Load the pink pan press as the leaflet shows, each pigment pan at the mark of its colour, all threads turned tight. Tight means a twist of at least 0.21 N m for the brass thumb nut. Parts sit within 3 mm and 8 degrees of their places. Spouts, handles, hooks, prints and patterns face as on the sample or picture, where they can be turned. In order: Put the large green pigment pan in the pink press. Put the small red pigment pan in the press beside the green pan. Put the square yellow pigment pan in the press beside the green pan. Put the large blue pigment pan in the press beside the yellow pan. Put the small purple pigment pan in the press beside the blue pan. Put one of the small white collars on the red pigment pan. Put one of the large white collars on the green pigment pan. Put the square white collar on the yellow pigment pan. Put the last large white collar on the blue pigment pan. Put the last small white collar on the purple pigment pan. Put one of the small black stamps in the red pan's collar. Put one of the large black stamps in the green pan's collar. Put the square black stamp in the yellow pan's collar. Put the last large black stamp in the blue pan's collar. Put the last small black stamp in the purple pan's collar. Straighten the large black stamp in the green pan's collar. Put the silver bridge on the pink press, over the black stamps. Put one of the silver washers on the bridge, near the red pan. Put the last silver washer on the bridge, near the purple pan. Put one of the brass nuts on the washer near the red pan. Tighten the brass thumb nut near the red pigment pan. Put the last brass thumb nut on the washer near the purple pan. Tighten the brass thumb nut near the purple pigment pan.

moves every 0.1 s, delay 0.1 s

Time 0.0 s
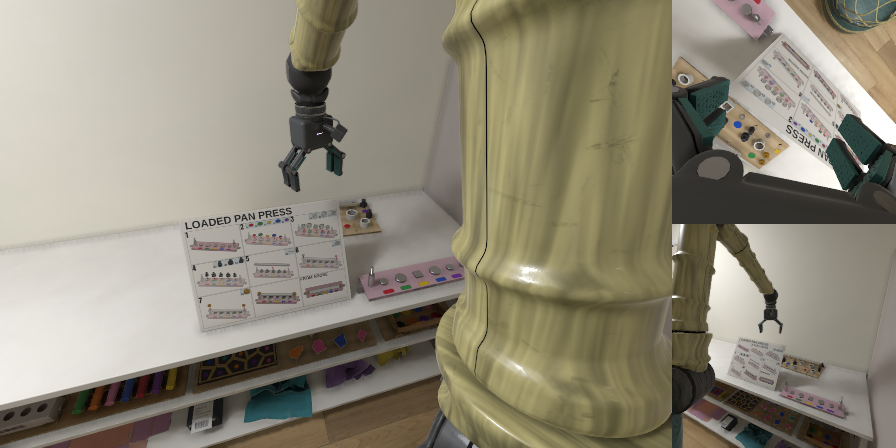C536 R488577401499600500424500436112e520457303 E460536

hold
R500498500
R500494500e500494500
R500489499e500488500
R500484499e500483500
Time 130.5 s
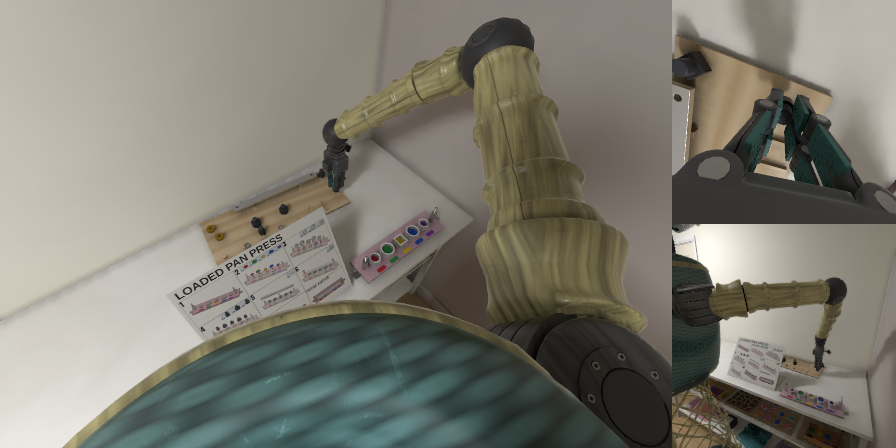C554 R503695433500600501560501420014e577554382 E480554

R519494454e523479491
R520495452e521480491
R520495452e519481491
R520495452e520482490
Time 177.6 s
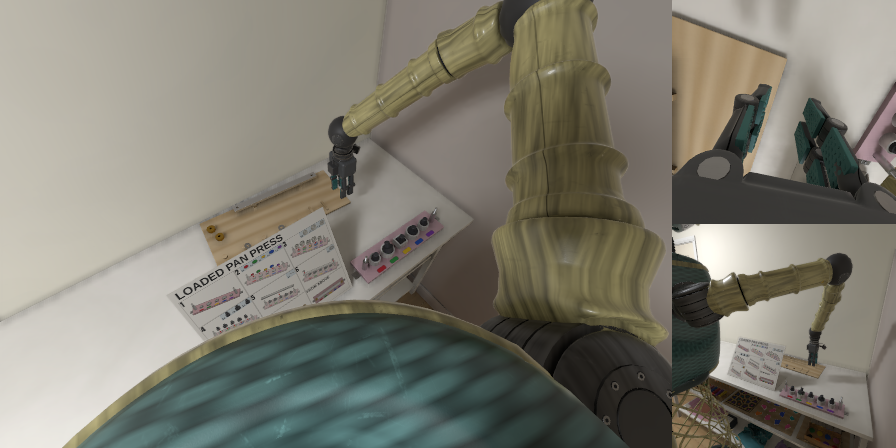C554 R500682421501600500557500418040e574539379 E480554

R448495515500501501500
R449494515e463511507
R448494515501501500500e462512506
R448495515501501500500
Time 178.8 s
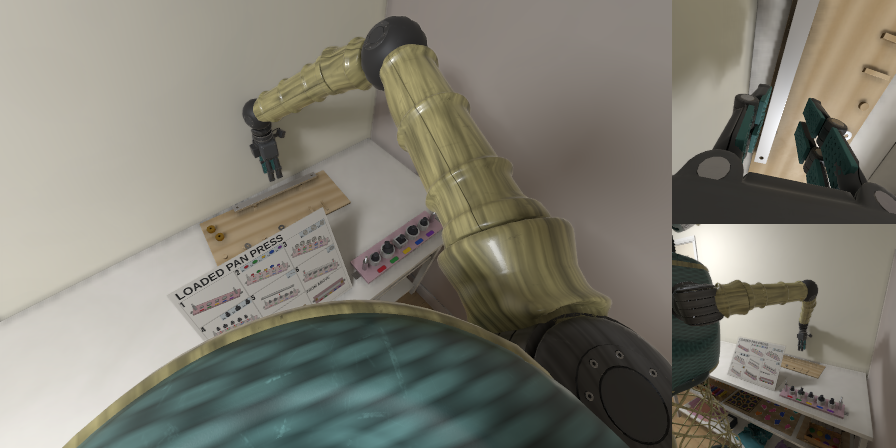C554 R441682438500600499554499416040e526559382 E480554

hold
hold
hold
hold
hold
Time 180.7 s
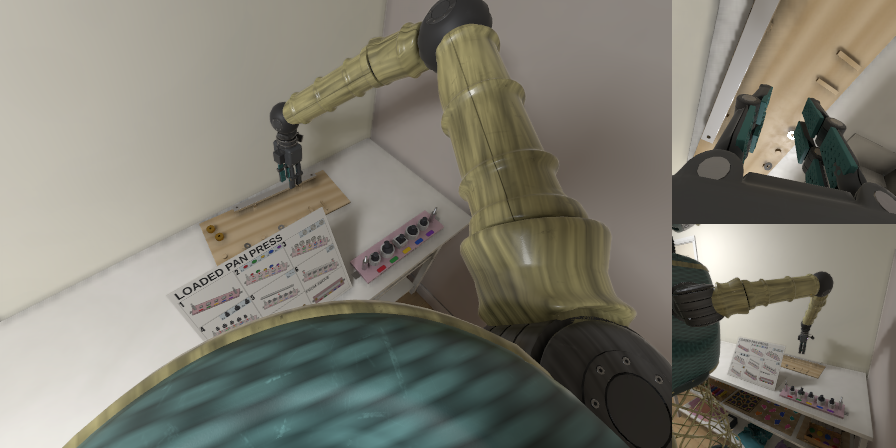C554 R465678423493599491579500439028e556550383 E480554

R544503471494481503500e552508497
R544504471494482503500
R544504472493482503500
R544504472493482502500
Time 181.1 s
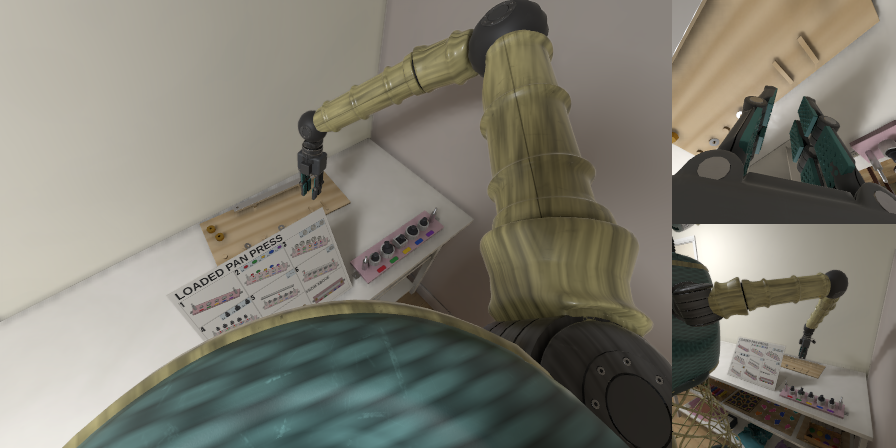C554 R484679410491598481593501463028e578553381 E480554

R544504471493482501500e540508491
R544504471493482501500e538507490
R544504471493482500500e536506489
R545504471493481500500
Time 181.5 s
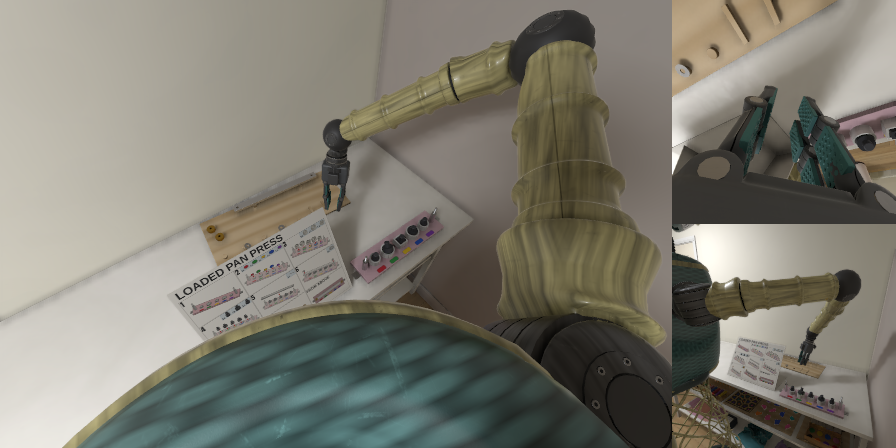C554 R504681398496595470599501489028e595555376 E480554

R544504471493482499500
R544503472493482499500
R544504471493481499500e527503488
R544505472494482498500e526505488
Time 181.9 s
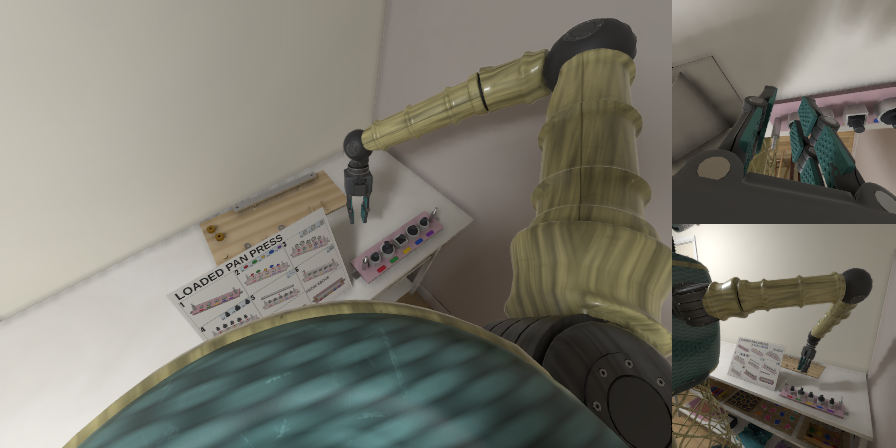C554 R523683385506592462599501517028e609556371 E480554

R544507473494482497500
R543511473494482497500
R531514480495487498500
R520516487497492498500
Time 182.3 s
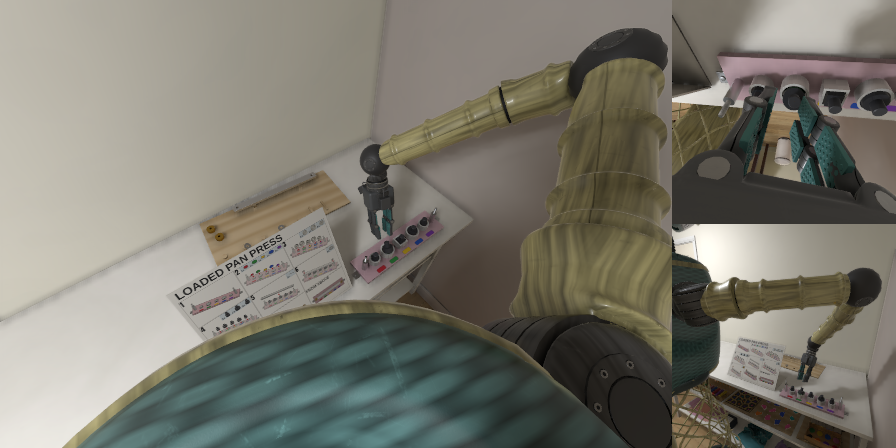C554 R541687375518589457592501540028e616558367 E480554

R509511494498496498500
hold
R499500500500500500500
hold
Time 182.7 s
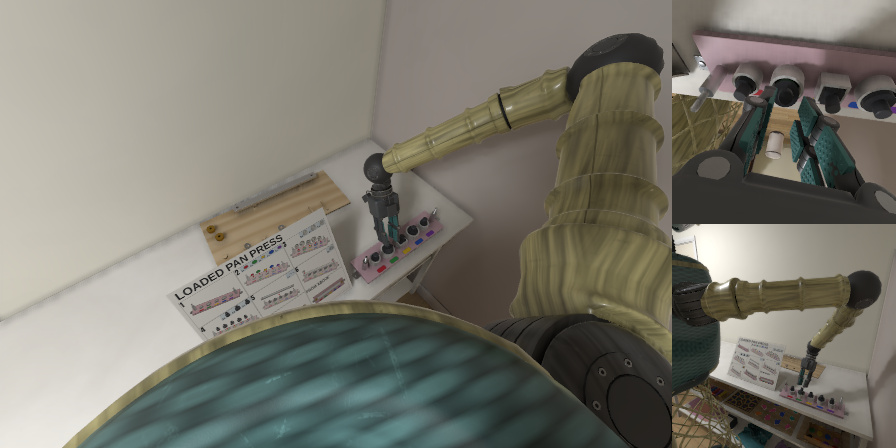C554 R543690373520588457590500543028e616559368 E480554

hold
R499503500498499499500
R499508500496498498500
R499512500496499498500e489511507
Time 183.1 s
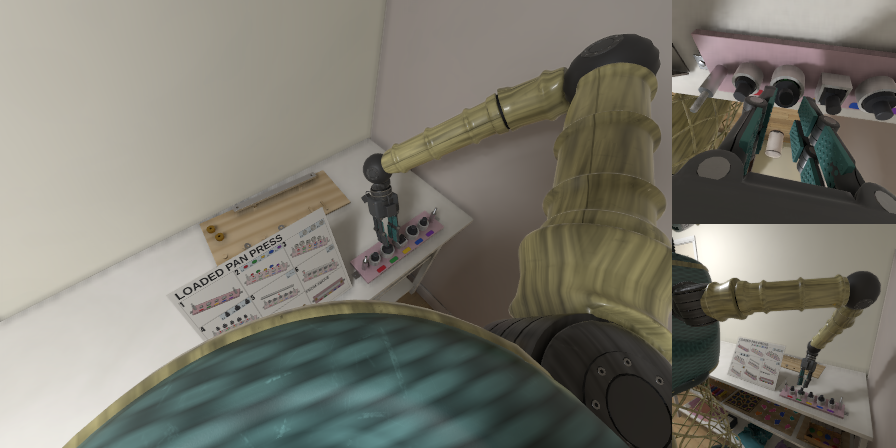C554 R543692373522586454590500544028e613560369 E480554

R499514500498499498500e491512506
R500511499499499499500
R500508499
hold
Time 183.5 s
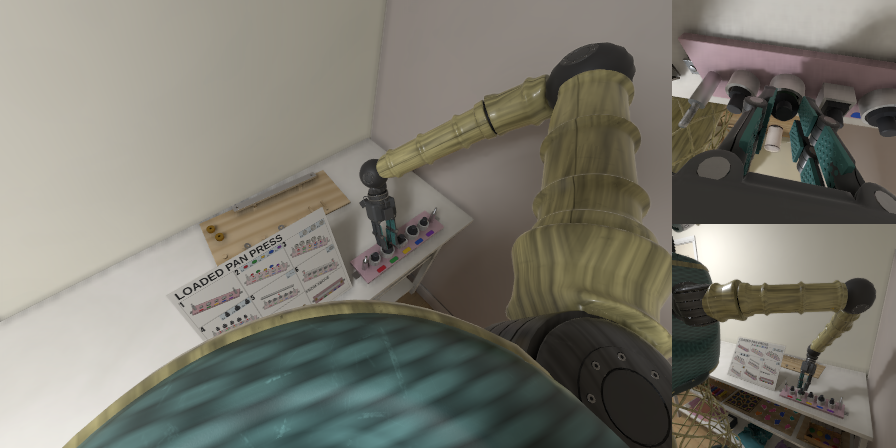C554 R543697373524585452589500545028e610564371 E480554

hold
R500500500500500500481
R500500500
hold
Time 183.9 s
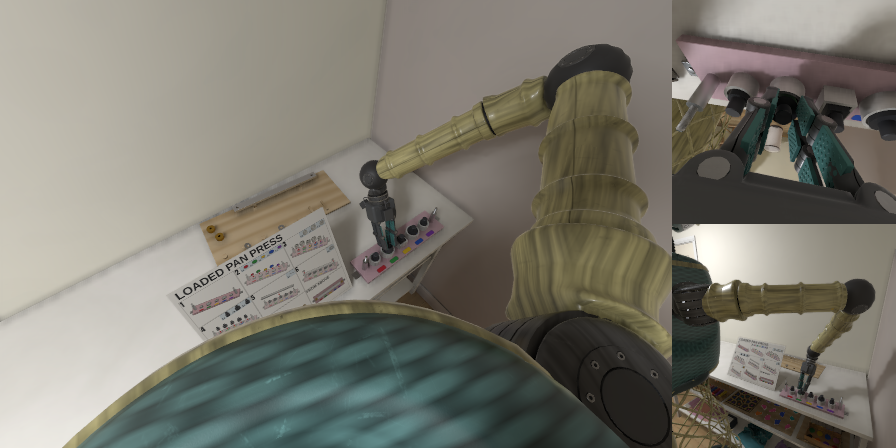C554 R543697373524585452589500545014e610564371 E480554

hold
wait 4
R499499499
hold
hold
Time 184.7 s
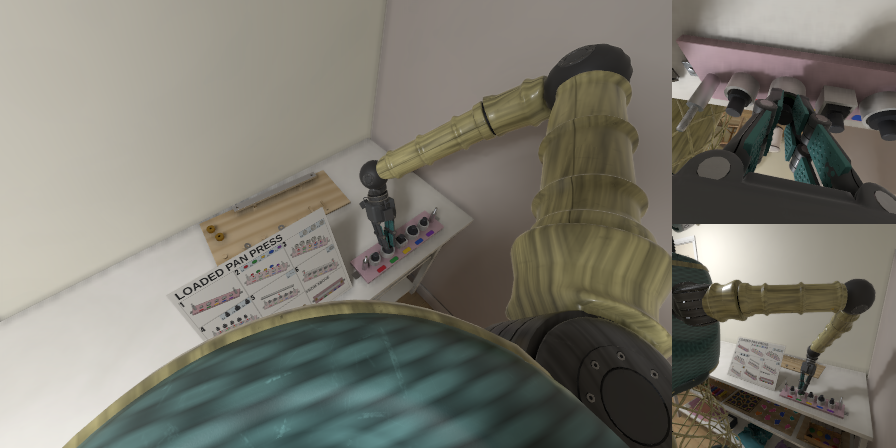C554 R543697373524585452589500545014e610564371 E480554

R500496499502500501500
R500492499505500503500
R501491498510500505500
R501492497514500507500
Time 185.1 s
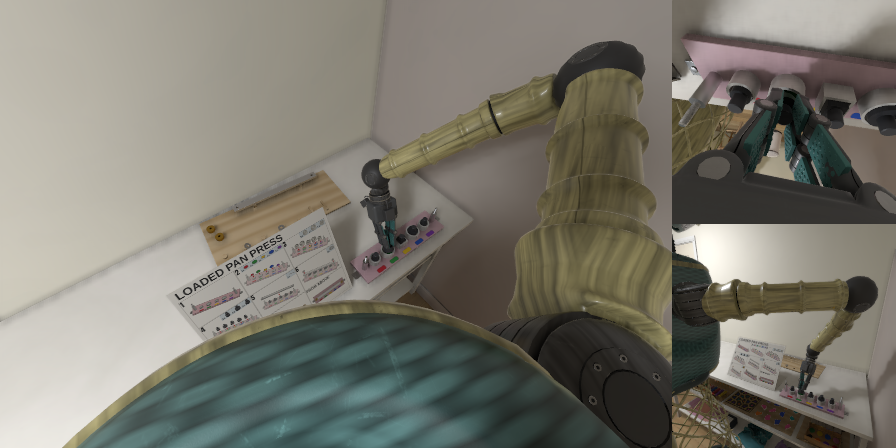C554 R543695373520589460589500545014e615561368 E480554

R501495496516500508500
R501497496516500508500e530496480
R502498496515500508500e528500480
R502499496515500508500e529501479
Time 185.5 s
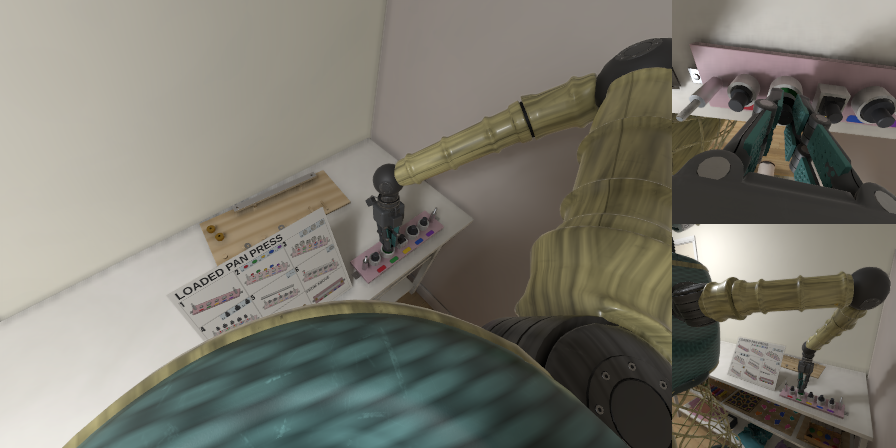C554 R544694371509598482589500545014e628558360 E480554

R501500496515500507500e527505480
R501501495513500506500e523508482
R500500497508500504500e514503489
hold
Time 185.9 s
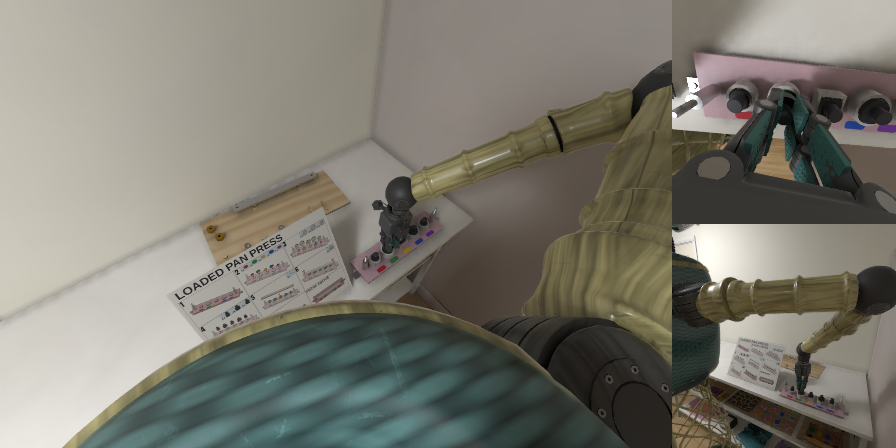C554 R545694370500600500589500545014e637560353 E480554

hold
hold
hold
R500501499
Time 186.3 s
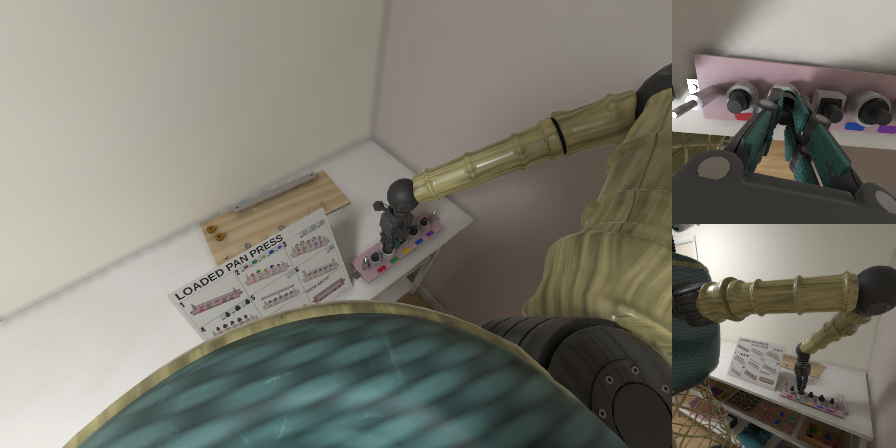C554 R545694370500600500589500545014e637560353 E480554

R500504499
R499505500
R499505500
R500505500
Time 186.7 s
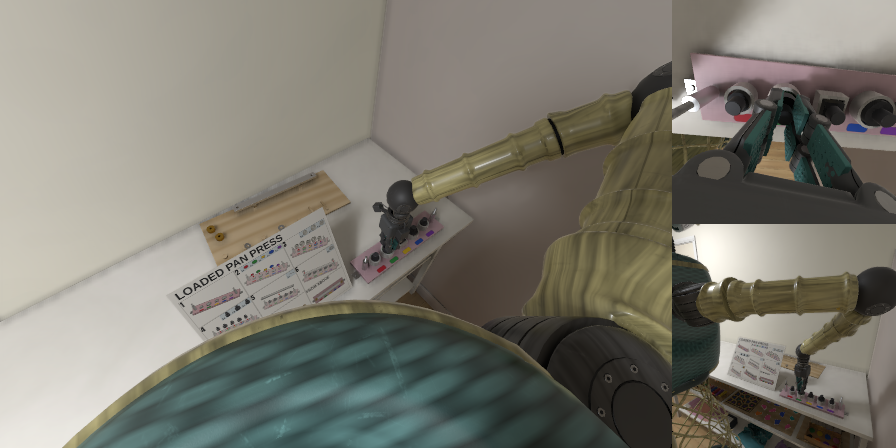C554 R545696370500600500589500545014e636561354 E480554

R500505499
R500505499
R500505500
hold
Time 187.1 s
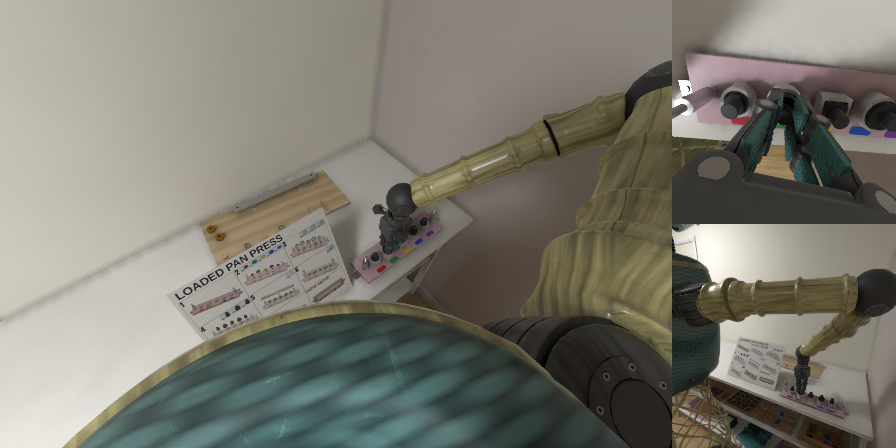C554 R545698370500600500589500545014e635562355 E480554

R499499500
hold
hold
hold
hold
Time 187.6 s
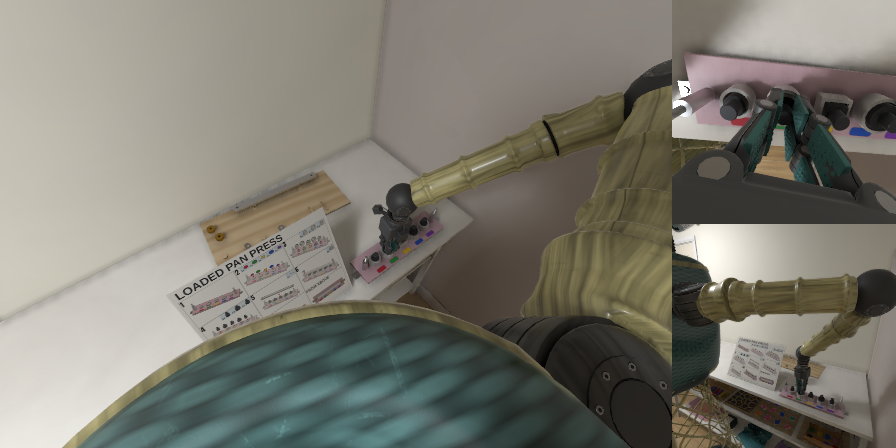C554 R545698370500600500589500545014e635562355 E480554

hold
R500500500500500500510
hold
hold
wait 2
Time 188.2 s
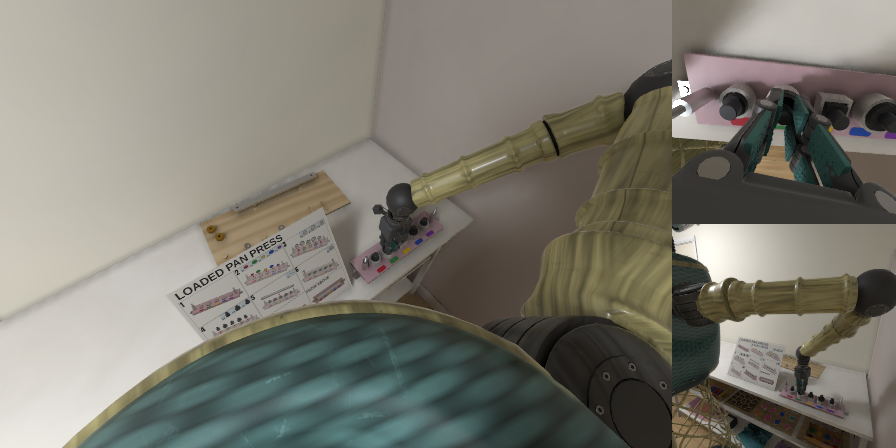C554 R545698370500600500589500545015e635562355 E480554

hold
R499499499
R499491499
R498482501
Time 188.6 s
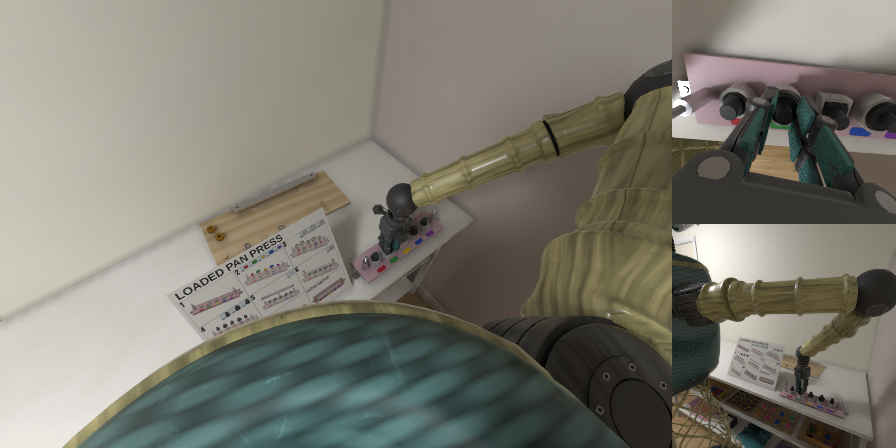C554 R545698370500600500589500545024e635561354 E480554

R491478506500503500500
R481479512500508500500
R468484520500512500500e477493518
R459490527500516500500e465495526
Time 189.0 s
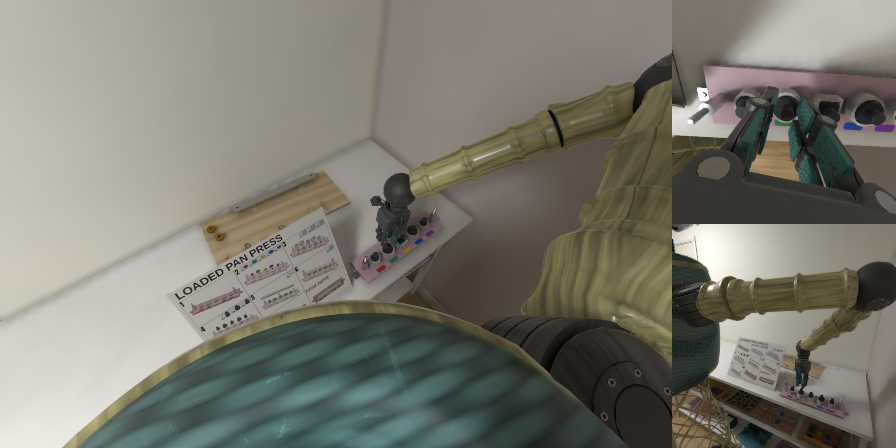C554 R539689374500600500593500538024e630557358 E480554

R455494529499518500500e458496529
R455494529500518500516e457497527
R455494528500518500500e459498524
R455493529500518500500e460499521
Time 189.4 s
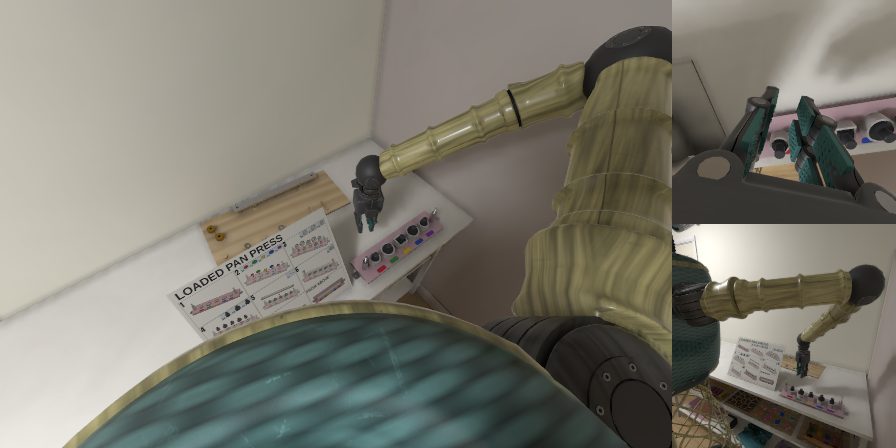C554 R520686386500600500599500512035e612555369 E480554

R454494529501518500500e458500520
R454494529501518501500e458501518
R455494529501518501500e458502516
R456494529500518501500e458503514
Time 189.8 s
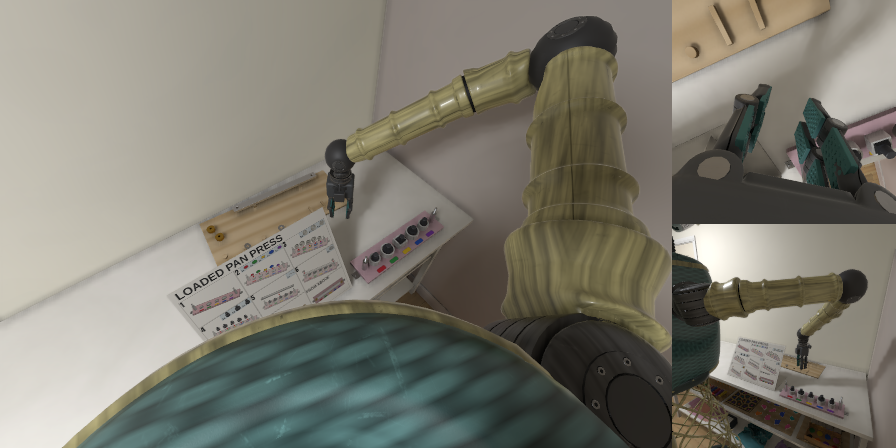C554 R500684399500600500599500484040e593556378 E480554

R456494530500519500500e460503512
R456494529501518500500e458504511
R455495529501518500500e456506510
R455494529501518501500e457505508
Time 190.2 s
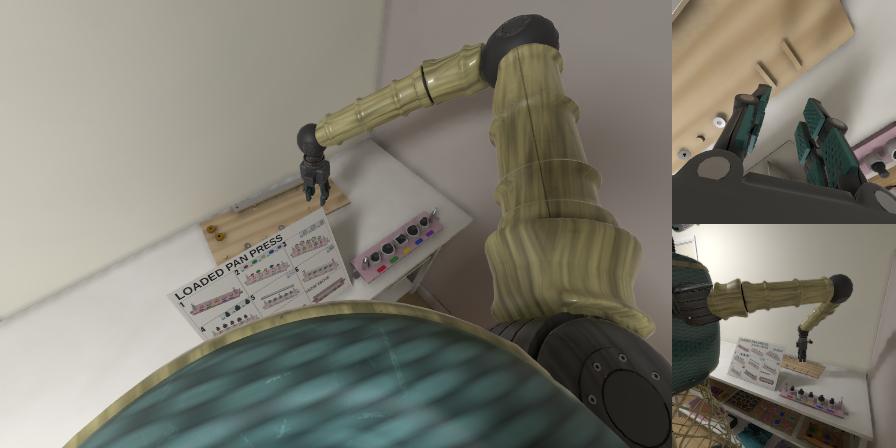C554 R480681412500600499590499457040e574558382 E480554

R455494529501518501500e455507507
R455493530501518500500e455508505
R455494530501518500500e455509503
R456495529501518500500e453511502
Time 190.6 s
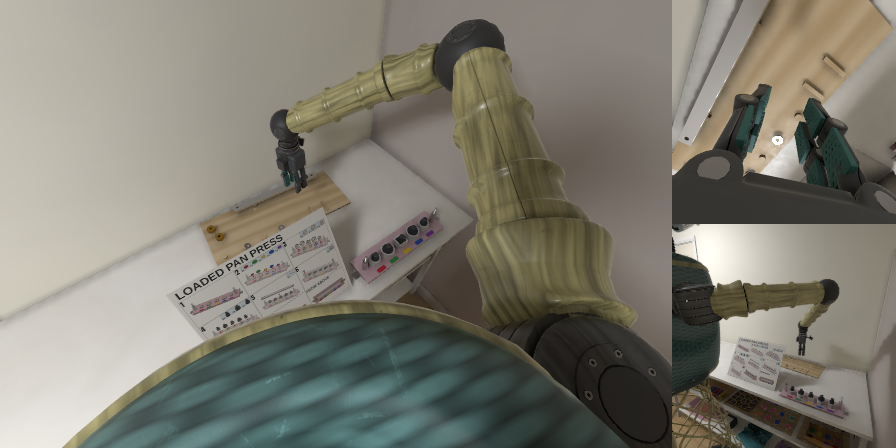C554 R459678425500600499575499433040e553561385 E480554

R459498527501517500500e455513500
R463503524501515501500e458516499
R475510517501510501500e469514498
R488514509501505500500e483512498
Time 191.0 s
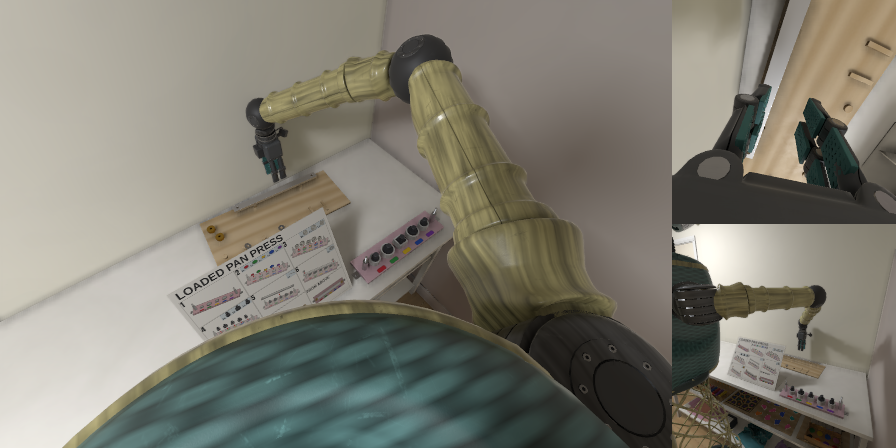C554 R442679436500600499557499418040e536568384 E480554

R498510503e494509500
hold
hold
hold
